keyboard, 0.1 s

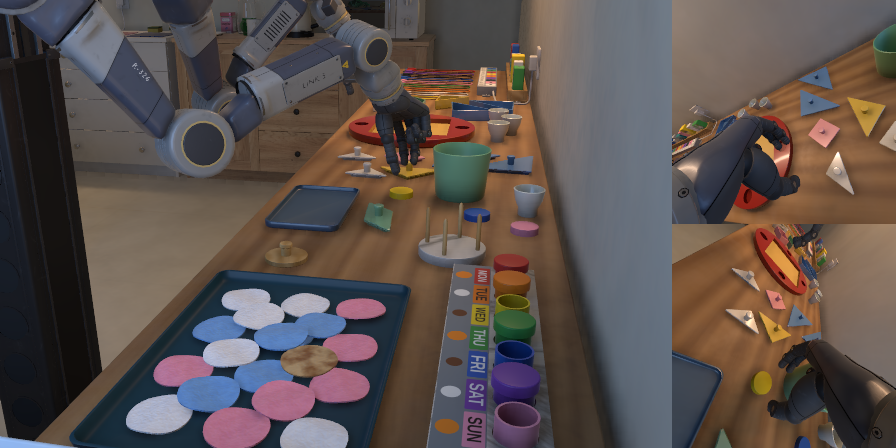R 112 320 1176, 17 98 -9, 43 1 90, 51, tips 15 14 125, 24 79 125, 6 80 125, -10 40 66, -22 39 60. L 61 242 1480, 0 100 0, -99 0 -13, 49, tips 15 -15 124, 24 -79 125, 6 -79 125, -10 -40 66, -21 -39 60. Base. Camera 384, 0 35 94, 100 1 0

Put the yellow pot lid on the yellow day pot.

R> f2 w1 L> x1
